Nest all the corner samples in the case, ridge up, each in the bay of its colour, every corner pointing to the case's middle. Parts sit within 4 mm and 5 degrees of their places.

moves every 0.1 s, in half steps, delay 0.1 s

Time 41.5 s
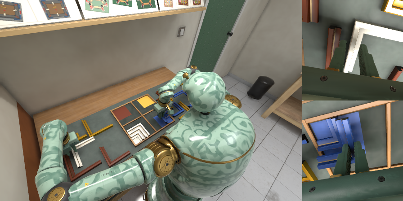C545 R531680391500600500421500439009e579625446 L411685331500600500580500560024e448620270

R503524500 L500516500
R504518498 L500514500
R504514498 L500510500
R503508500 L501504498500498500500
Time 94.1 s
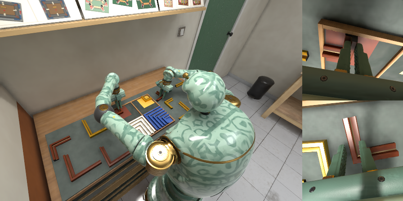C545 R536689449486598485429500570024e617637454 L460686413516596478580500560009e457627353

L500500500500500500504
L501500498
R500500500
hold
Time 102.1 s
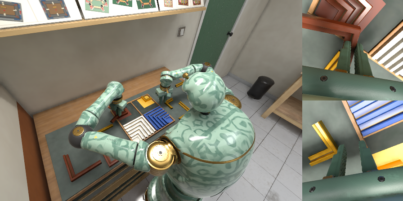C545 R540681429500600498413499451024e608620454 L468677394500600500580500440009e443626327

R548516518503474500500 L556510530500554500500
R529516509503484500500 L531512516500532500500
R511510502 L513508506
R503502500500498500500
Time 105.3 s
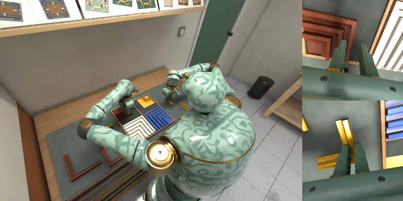C545 R546679431500600500424500435009e615618454 L475676396500600499557499418024e445627331

R459484499500452500500 L480494419500550500500
R449486498500440500500 L475500397498560499500
R443488499502432501500 L472502386498568499500
R442490497502430501500 L470504382498570499500
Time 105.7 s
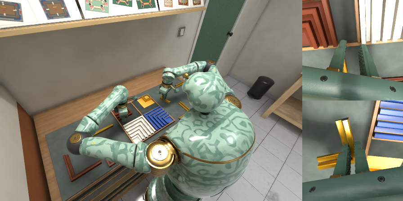C545 R537676431500600500451500413009e608615453 L471676380499600500525500403024e441629318

R442492500502430501500 L470506382498570499500
R442494500500430500500 L470510382498572499500
R442498500499430502500 L470512382500572500500
R443500499500430503500 L470516382500570500500
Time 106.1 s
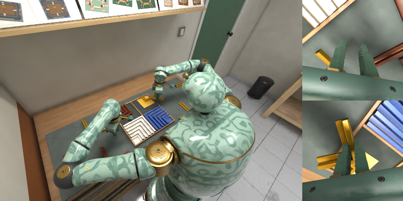C545 R523675431500600500507500400009e593612449 L463678352499600501467500406024e443632283

R443502499502430501500 L470516382498570499500
R446504498502436501500 L473518390498566499500
R453508499502444501500 L476520405500556500500
R469514500499460502500 L484520433500540500500
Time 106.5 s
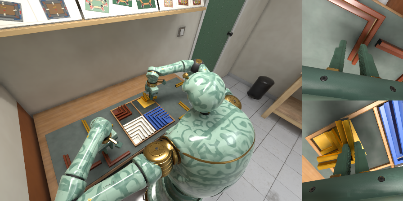C545 R513676431500600501547500412009e585611446 L458681332499600500431500428024e452627262

R482516500499476502500 L491518461498524499500
L496512483498512499500
hold
R501498498
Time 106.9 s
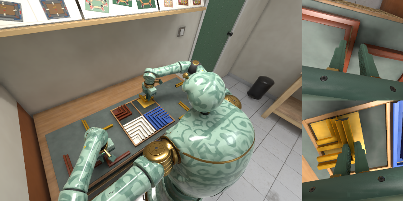C545 R509679431500600500560500420009e580613445 L456684324500600500420500440024e460623252

hold
hold
hold
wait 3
R500514500501498498500 L503506500
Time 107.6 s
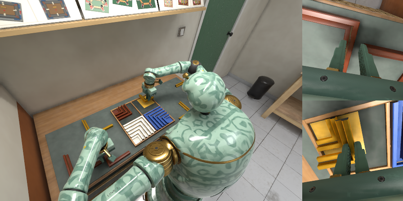C545 R509679431499600500560500420009e580613445 L456684324500600500420500439024e460623252

R502526501500498497500 L504514501
R502530501 L504518501
R502524501 L503518500
R502518501 L501514498
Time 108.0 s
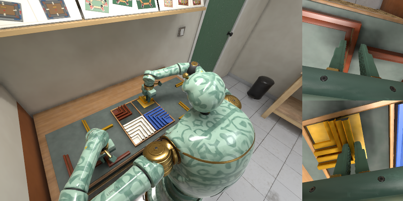C545 R509684431501600500561499421009e579616445 L457688324500600500420500439024e459623253

R502514501 L501508498
R502510501 L500504500
R502504501500500500510 L500502500500500500476
R502500501500500500503
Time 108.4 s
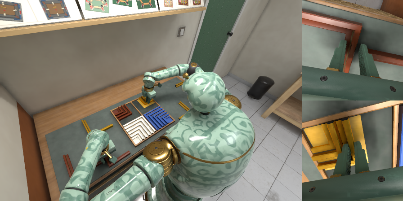C545 R509687431501600500561499421011e579617445 L456689324500600500420500439024e459624253

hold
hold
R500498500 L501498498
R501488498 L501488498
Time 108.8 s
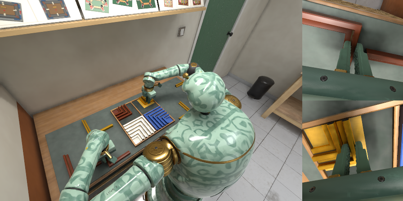C545 R509687432501600500561499421012e579617445 L456689324500600500420500439009e459624253

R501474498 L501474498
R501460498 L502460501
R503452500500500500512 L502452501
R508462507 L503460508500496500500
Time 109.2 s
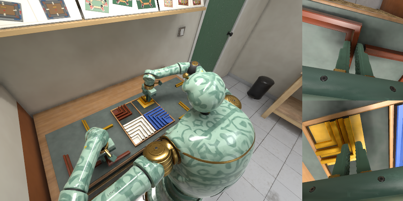C545 R509681432501600500561500421013e580614445 L457683324500600500420500439011e460623252

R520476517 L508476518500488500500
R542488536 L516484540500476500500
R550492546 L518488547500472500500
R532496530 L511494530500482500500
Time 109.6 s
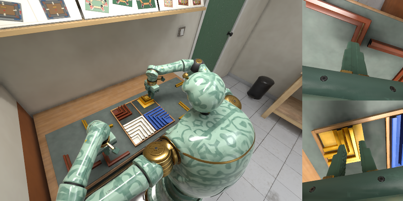C545 R515676437501600500561500421024e585611446 L459678330500600500428500430000e457624256

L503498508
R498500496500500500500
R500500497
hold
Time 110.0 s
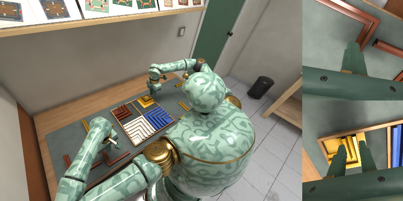C545 R517676439501600500561500421024e589611448 L459678332500600500432500427000e454626260

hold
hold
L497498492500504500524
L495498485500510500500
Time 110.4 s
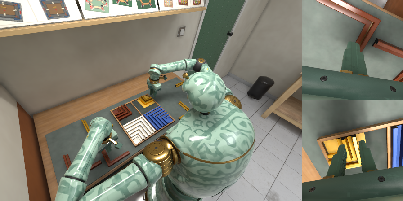C545 R518676439501600500561499421024e589611448 L459678332500600500432500427000e454626260

L488510474500520500500
L483524464500526500500
L485530469500522500500
L491526477500514500500
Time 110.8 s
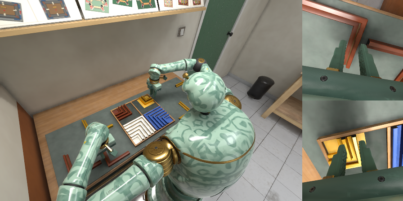C545 R518676439501600500561500421024e589611448 L456682326500600500421500439024e459623253

L496516489
L498504496500502500500
hold
hold
